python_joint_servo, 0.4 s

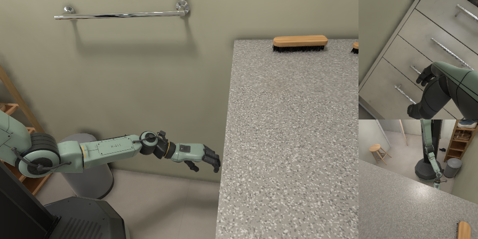R joints -44 13 58 -68 -34 83, 598 356 487, 42 6 -91, 90 13 42, 67, tips 19 14 149, 27 99 150, 5 102 150, -16 100 145. Torso joints 462. Camera 688 -217 1231, -23 73 -64, 97 22 -9
arm.servo_j([-0.775, 0.230, 1.010, -1.187, -0.601, 1.450])
arm.gripper.move(0.067)
arm.move_thumb(0.019, 0.014, 0.149)
arm.move_index(0.027, 0.099, 0.150)
arm.move_middle(0.005, 0.102, 0.150)
arm.move_ring(-0.016, 0.100, 0.145)
torso.move(0.462)

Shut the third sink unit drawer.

arm.servo_j([-0.874, 0.103, 1.233, -1.096, -0.726, 1.368])
arm.gripper.move(0.081)
arm.move_thumb(0.019, 0.004, 0.149)
arm.move_index(0.027, 0.108, 0.150)
arm.move_middle(0.005, 0.108, 0.150)
arm.move_ring(-0.016, 0.108, 0.145)
